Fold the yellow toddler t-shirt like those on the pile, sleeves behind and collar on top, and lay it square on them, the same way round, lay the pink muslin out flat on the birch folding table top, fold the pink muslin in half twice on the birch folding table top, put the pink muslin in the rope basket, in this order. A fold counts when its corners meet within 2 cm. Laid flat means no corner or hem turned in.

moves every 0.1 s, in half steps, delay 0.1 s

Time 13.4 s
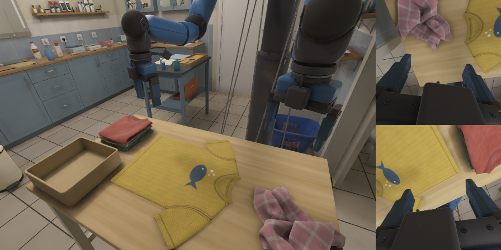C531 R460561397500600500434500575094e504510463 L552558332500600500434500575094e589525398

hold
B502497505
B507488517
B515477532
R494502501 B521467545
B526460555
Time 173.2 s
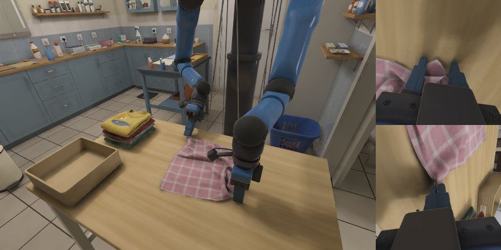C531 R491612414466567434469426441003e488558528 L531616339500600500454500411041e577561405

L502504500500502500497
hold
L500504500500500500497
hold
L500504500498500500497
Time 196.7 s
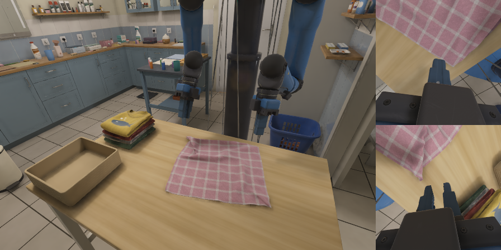C531 R489589415478590462426459447020e503566514 L556592383488597478482520596000e612571451

R486486448506522483500 L483480458495482507500
R489490452506518487500 L486486464495486505500
R494494465505512491500 L489492473498490504500
R496498483 L493496487498494502500
L498498498
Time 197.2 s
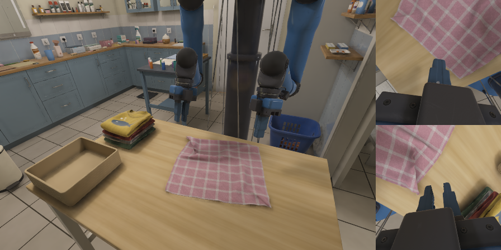C531 R486587403484594470414472458020e503571490 L552588374486595473469521593000e605572444

hold
R502498500
R502500500
R503508506502496500500
R506514515506488501500
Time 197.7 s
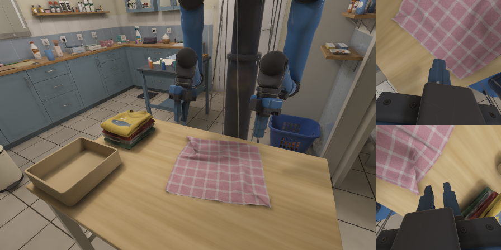C531 R486587403484594470414472458020e503571489 L552588374486595472469522592000e605572444

R511522525510480501500
R514528532512476501500
R514530534512474501500
R514530534514472500500
R514530534514472500500
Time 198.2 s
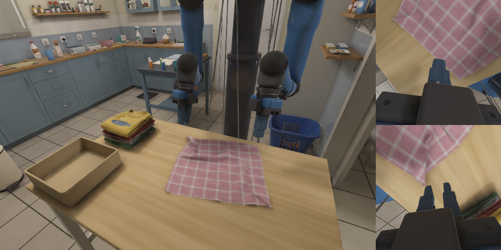C531 R489594411489597477425476438020e504571496 L552588374486595472469522592000e605572444

R514530532512474501500
R511524527510478501500
R508516519508484501500
R505508511
R502502502502498500500
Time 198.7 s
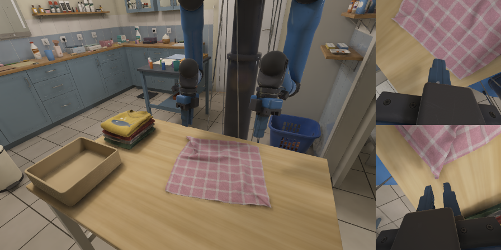C531 R492600418492598484439483422020e505570502 L552588374486595472469522592000e605572444

hold
hold
hold
hold
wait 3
R500502496502498498493 L500508502502504498500
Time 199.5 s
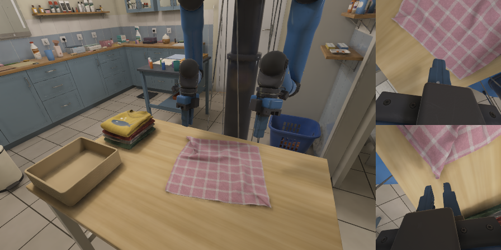C531 R492600418492599485440483422020e504570502 L552588374486595472469522592000e605572444

R501506490504496498500 L502516504506510497500
R502510484506494499500 L503526508509516493500
R502512480506492497496 L503534510511522489500
R503512478508490497500 L503536510513524489500
R503512478508490497497 L503534510513522489500
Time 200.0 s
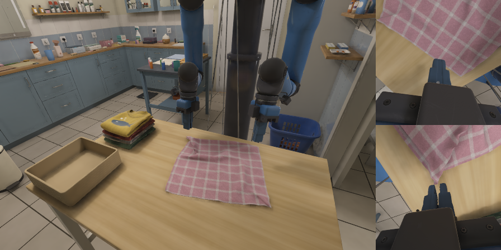C531 R493603414495599489444488418008e504571497 L553594376489598482483516597000e605572443

R503514476509492495500 L503536512513522489500
R503514478509492495500 L503536512511522489500
R503512478508490497500 L503534510511522489500
R503512478506492497500 L503532510513522489500
R502510482506494497500 L503526508511518491500
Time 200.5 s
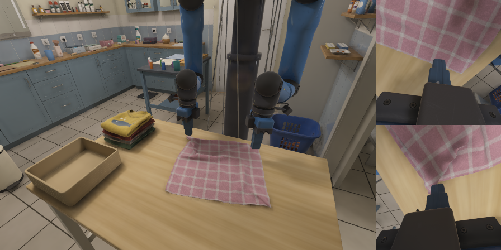C531 R494606408499600497451497413000e503572486 L554604379496600495505505600000e603572441

R501506488504494498500 L503520506507512495500
L502510504502506498500
R500500498500500500500
hold
hold
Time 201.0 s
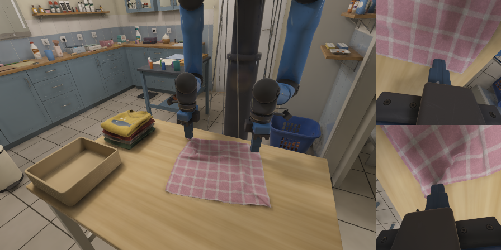C531 R494608406500600500454500411000e502572482 L554608380500600500513500599000e602572440

R498504496 L501504494500504500500
R499510492 L500508486500506500500
R497516488 L500516482500510500500
R498520486 L500522482500512500500
R499524488 L500524486500510500500
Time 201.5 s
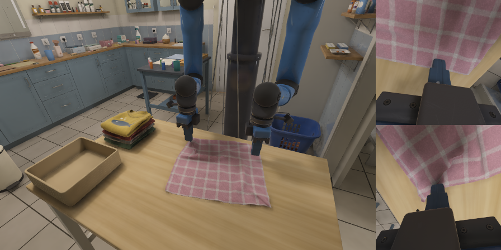C531 R493611404500600500453500412000e502572481 L554611377500600500519500598000e601572439

R501526494 L499524494500510500500
R500522496 L500522498
R500516500 L500516500500502500500
R500508500 L500508500
hold
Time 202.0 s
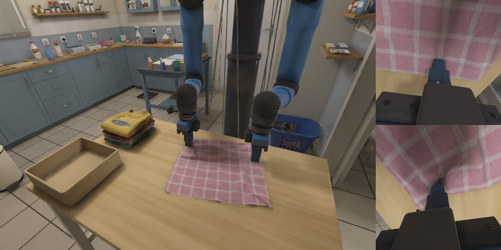C531 R493616402500600500453500412000e502572480 L554616376500600500525500597000e601572439

hold
hold
R497502508500498500500 L502502502
R492502513500496500500 L505502507
R489502521500494500500 L509502511
R491502529502492500500 L510502515
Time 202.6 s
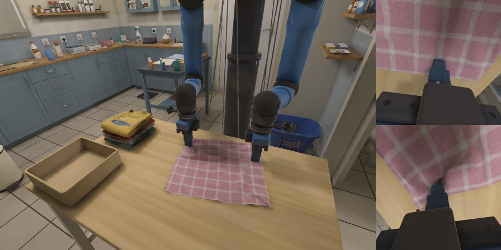C531 R493616403500600500455500411000e502572481 L554616376500600500525500597000e601572439

R494502532502492500500 L512502520
R498502530500492500500 L512502521
R501502528500492502500 L512502521
R503502527 L511502523
R505502527502496500500 L511502525
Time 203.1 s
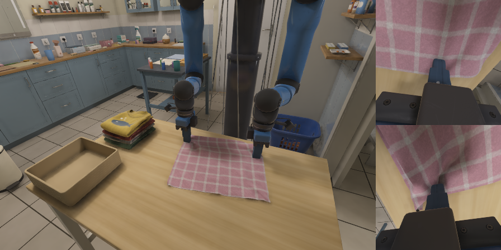C531 R491616411500600500461500408000e504572488 L557616381500600500525500597000e605572444

R507502529502494500500 L511502525
R507502529500494500500 L511502527
R507502529500496500500 L511502529
R508502531500496500500 L512502532
R510502531502494500500 L512502532
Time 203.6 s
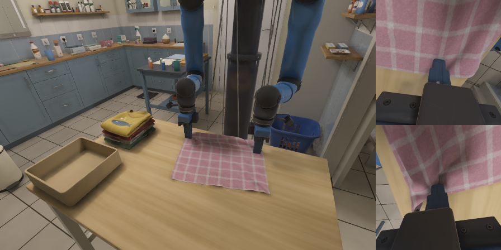C531 R493616418500600500465500406000e505571496 L560616388500600500525500597000e610571449

R510502531 L512502534
R511502529500496500500 L510502533
R511502525500496500500 L509502529
R508502519 L507502523
R505502511 L505502513
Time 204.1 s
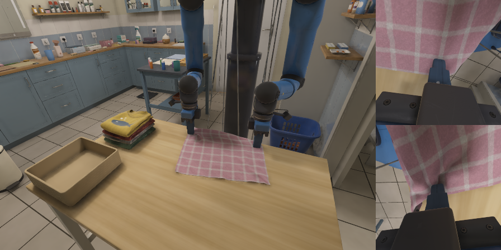C531 R496616425501600500469500405000e505569504 L562616396500600500525500597000e616569455

R502502504
hold
hold
hold
R500502500500498502500
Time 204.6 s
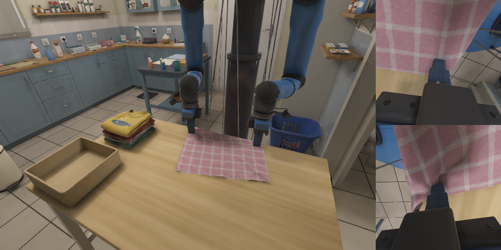C531 R497616426501600500469500405000e505569505 L563616398500600500525500597000e617569456

hold
hold
hold
hold
hold
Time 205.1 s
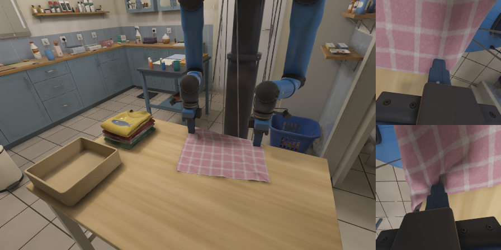C531 R497616426500600500470500405000e505569505 L563616398500600500525500597000e617569456

hold
hold
hold
hold
hold
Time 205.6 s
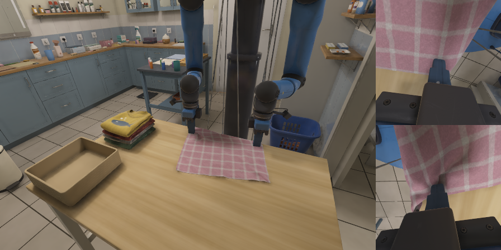C531 R497616426500600500470500405000e505569505 L563616398500600500525500597000e617569456

hold
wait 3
R501502506500502500500
R505502511
R506502515502504500500
R508502519502506500500
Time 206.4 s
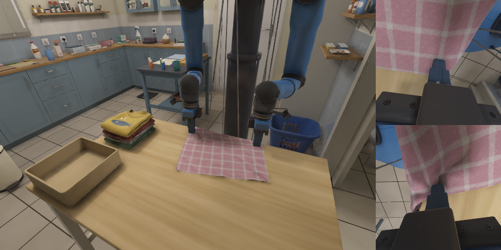C531 R497616427500600500469500405000e505568506 L563616398500600500525500597000e617569456

R510502521500506500500
R510502521500506500500
R508502517
R507502513500504500500
hold
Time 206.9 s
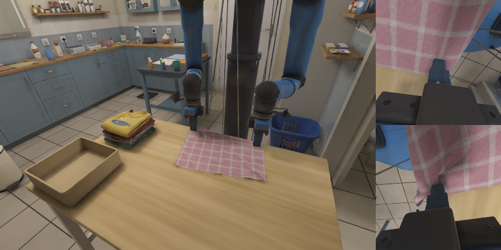C531 R499616432500600500464500407000e504567511 L563616398500600500525500597000e617569456

R502502504
hold
hold
hold
hold
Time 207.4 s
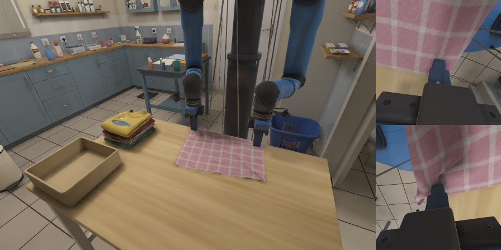C531 R500616433500600500463500407000e504567512 L563616398500600500525500597000e617569456

hold
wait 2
R498490498 L498490498
R497478492 L497478492
R492476479 L494476479498502500500
R490480467498498502500 L491480471
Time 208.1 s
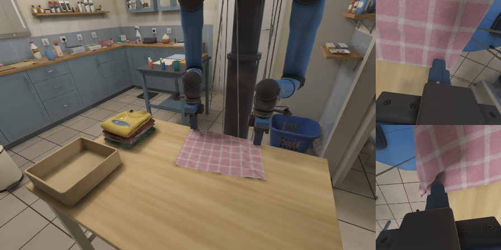C531 R499613431500600500463500407000e504567511 L562613396500600500525500597000e616569455

R487484454 L490484465
R484486446498498502500 L489488460498502502500
R483488442 L489490456
R483492440498500502500 L489490454498502502500
R483494438496500502500 L487492454
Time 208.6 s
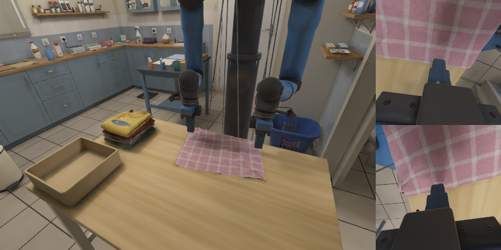C531 R495609417499600498464498407000e504570497 L560609386499600498527502596000e609571448

R481496437496498502500 L487496454498502500500
R481498439 L489498456
R483498442 L489500458500502500500
R483500442502498500500 L487502458500504500500
R481502439 L487502458
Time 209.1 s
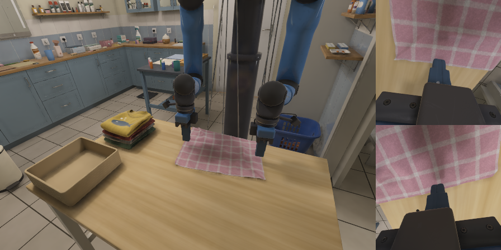C531 R490609401498600496465496406000e502572481 L556609373498600498529503596000e601572439

R481504437502498498500 L487504458502502498500
R481506439502498498500 L487506458
R482508444502498498500 L489508460
R486508450 L490510465500502500500
R489512460502498500500 L490512469502502498500
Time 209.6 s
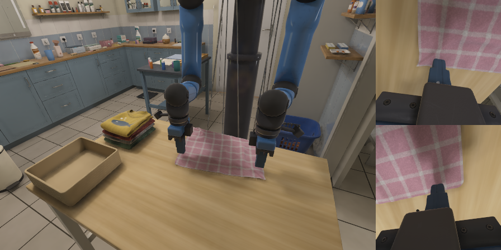C531 R485611384500600499467499406000e499570463 L553611362499600499531501595000e595571429

R490516469 L491516475
R492524479 L494522483500502500500
R497526490 L497526490
R498516496 L498518496
hold
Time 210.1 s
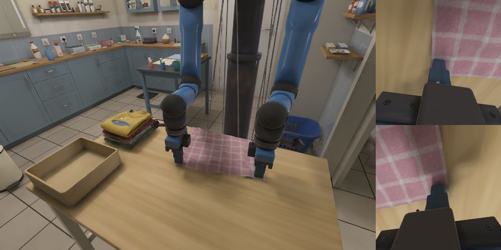C531 R483616378500600500468500405000e498568456 L551616357500600500532500595000e592570424

hold
hold
hold
hold
hold
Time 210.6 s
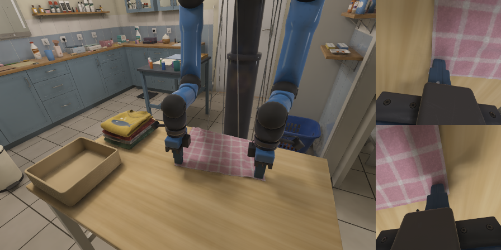C531 R483616378500600500468500405000e498568455 L551616357500600500532500595000e592570424

hold
hold
L499504494
R498502498500502498500 L495502487500502500500
R496502496500506498500 L490502479500506500500
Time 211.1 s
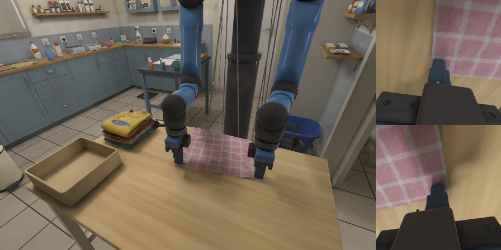C531 R483616378500600500467500405000e498568455 L551616356500600500533500595000e592570423

R497500494500508500500 L489504473500508500500
R495500493500508500500 L487504470500508500500
R495502491500508500500 L487502470500508500500
R495502491500506500500 L487504470500506500500
R495500491500506500500 L487504470500506500500
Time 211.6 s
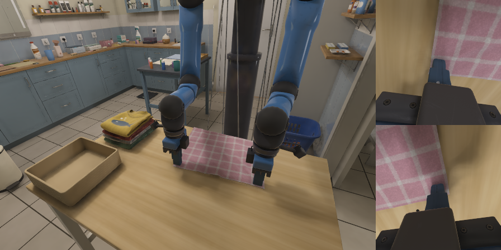C531 R482616376500600500461500408000e497567454 L548616349500600500539500592000e588568417

R493500489500506500500 L487502470500506500500
R491502487500506500500 L485504470500506500500
R492500485500506500500 L485504470500506500500
R492500485500506500500 L487502472500506500500
R490502485500504500500 L487504470
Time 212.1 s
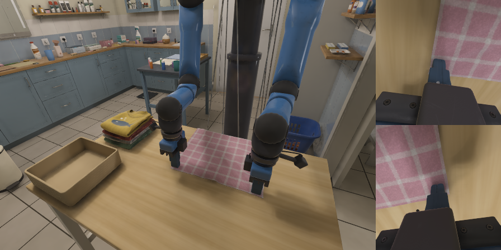C531 R480616373500600500456500410000e496566451 L544616341500600500544500590000e584565410

R490500483500504500500 L485504470498504500500
R490500481 L485504472
R488502479 L483504472
R487500476 L485504472
R487500476 L485504472
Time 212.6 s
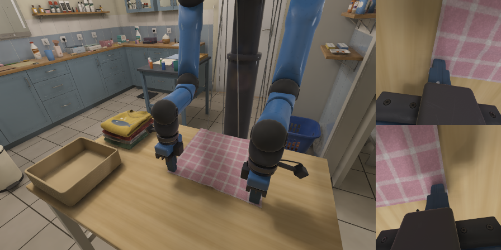C531 R477616368500600500453500412000e495564446 L540616333500600500546500589000e580561403

R487502474 L485504470
R487502472 L485504472
R485500470 L485504472
R484500468 L485504470
R482500466 L485504470
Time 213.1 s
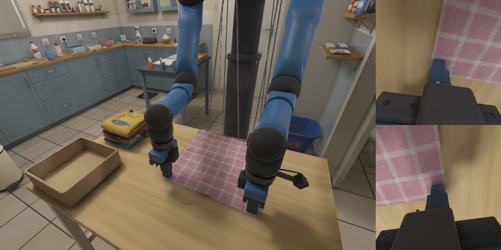C531 R474616360500600500454500411000e492560439 L536616325500600500546500589000e576556395

R482500468 L485502472
R485500472 L488504479
R490500481 L492504485
R495500489
L498504496
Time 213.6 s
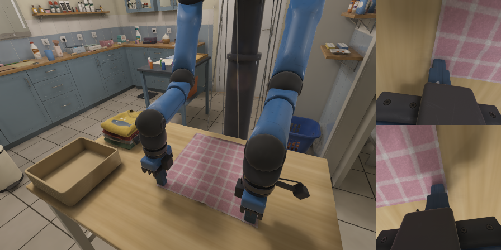C531 R470616354500600500453500411000e489555431 L533616319500600500546500589000e572551389

hold
L500504500
hold
hold
R500502498
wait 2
R502486500 L502488504
R504470504 L501472508500498500500
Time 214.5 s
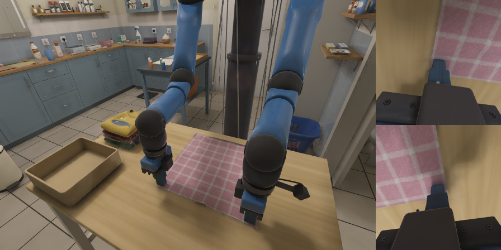C531 R470616353500600500453500411000e489555430 L533616319500600499546500589000e572550388

R507472511 L500468514500488502500
R510480519 L503474523498478504500
R515486526498500502500 L504480531498472504500
R517488528 L504482537498470504500
R518492532 L505486541498472502500
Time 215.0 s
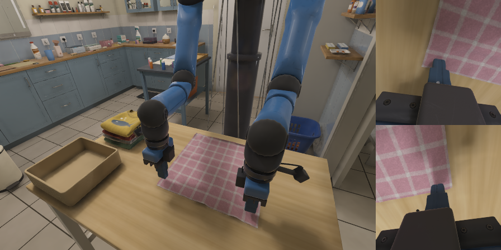C531 R472610357500600499454499411000e491558435 L533609324498600498533502594000e575555394

R520492535500500500500 L507490543498472502500
R522494537 L507490547498472504500
R524496539498500502500 L506492551498472504500
R525496541 L506494551498470502500
R525498541 L506496551498470502500
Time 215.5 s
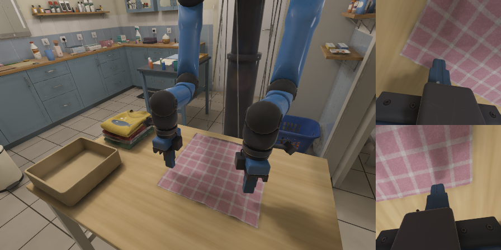C531 R478608366499600498454497411000e495564445 L535606336496600494506506600000e580563406

R522500539 L506496551498472504500
R522500539 L506496549500472504500
R524500539 L506498549500472504500
R522500539 L506498549500472504500
R521500541 L506498551500470504500
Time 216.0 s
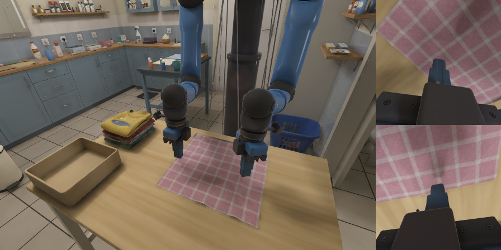C531 R484608378498600497453497412000e498568456 L537605350495599491478508597000e585568418

R523500543502500498500 L504498553500470504500
R525502543 L506498553499472506500
R523502541 L506498553499472506500
R523502543 L506498555500472504500
R525502545502500498500 L505500557500472504500
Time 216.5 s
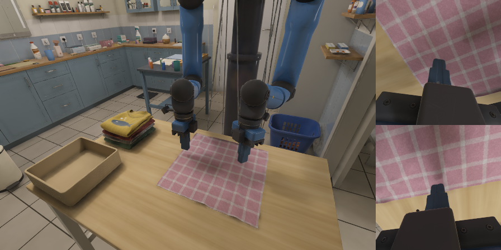C531 R491608389499600498453498412000e501571467 L538604365493599488451507587000e592571429

R525502545 L505500557502472504500
R525504545 L505498559502472504500
R527504547502500500500 L507500559499472506500
R525504545 L507500557499472506500
R520504537502500498500 L505500547500478504500
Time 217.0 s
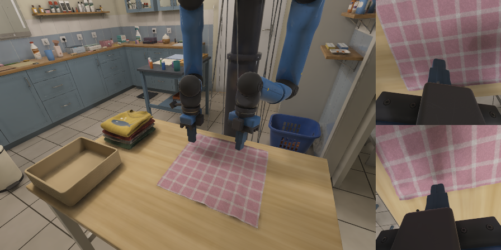C531 R498609402499600499453499412000e502572479 L540604381492599486429505571000e601572439

R515504528 L502500534500484502500
R509502513 L500500516
L502500504
L500500500
R500500500
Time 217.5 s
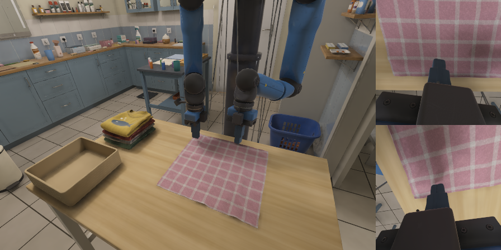C531 R501610408500600500453500412000e503572485 L540604389492598484421504561000e606572443

hold
hold
R500500502
hold
hold
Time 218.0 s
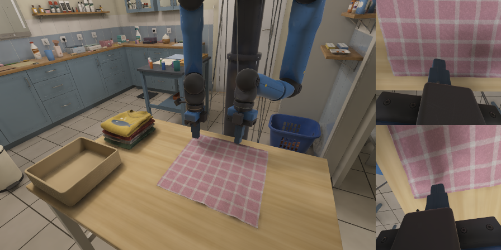C531 R501610408500600500453500412000e503572485 L540604389492598485421503561000e606572443

hold
B498503498
B492510491
B484519483
R506496503 B479524478
L510498503500498502500 B479525478
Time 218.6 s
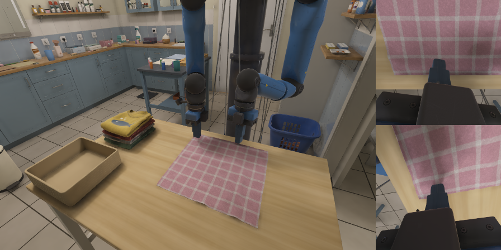C531 R503610411501600500451501413000e508572488 L542604390492599485423504563000e610572443

L506498503 B483520483
B491511490
hold
hold
hold
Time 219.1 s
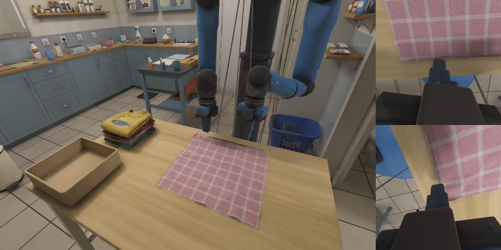C531 R512609418500600500446500416000e519572494 L550604395490598485426503567000e619572444

hold
hold
hold
hold
hold
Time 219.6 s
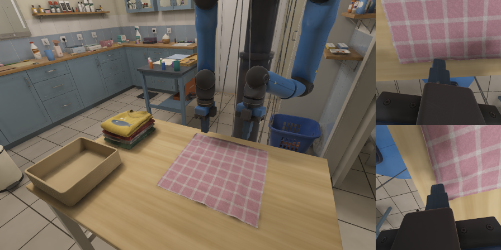C531 R512609417500600500446500416000e519572494 L550604395491598485426503567000e619572444

hold
R498500500 L502500498500508498500
R498498500 L508500497500516498500
R494498497500498500500 L511502493500524496500
R491500495 L511502489501530494500
